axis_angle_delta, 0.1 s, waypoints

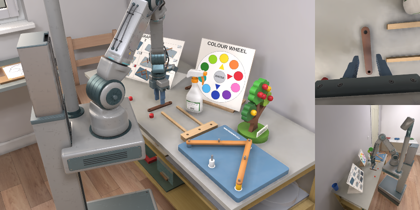R 326 262 43, 0 0 -100, 31 -95 0, 40. Camera 2 -1087 852, 19 83 -52, 97 -25 -4

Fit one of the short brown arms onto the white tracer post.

position: 0.0 0.0 -0.5; rotation: 0.39 -0.36 0.85 0.1
